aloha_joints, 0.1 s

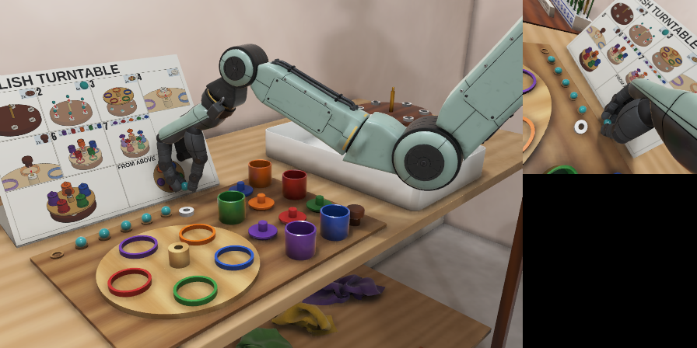R joints -15 27 88 3 -79 -4, 715 202 854, 0 0 -100, 94 34 0, 9, tips 19 41 149, 31 68 150, 8 70 150, -13 50 70. Torso joints 600. Base. Camera 8 791 1245, 60 -70 -38, -76 -65 -1
[-0.263, 0.478, 1.537, 0.053, -1.374, -0.076, 0.08, 0.019, 0.041, 0.149, 0.031, 0.068, 0.150, 0.008, 0.070, 0.150, -0.013, 0.050, 0.070, 0.600, 0.000, 0.000, 0.000]

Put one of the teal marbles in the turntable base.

[-0.231, 0.464, 1.576, 0.055, -1.400, -0.078, 0.00, 0.020, 0.049, 0.147, 0.030, 0.064, 0.149, 0.008, 0.066, 0.148, -0.013, 0.050, 0.070, 0.601, 0.000, 0.000, 0.000]
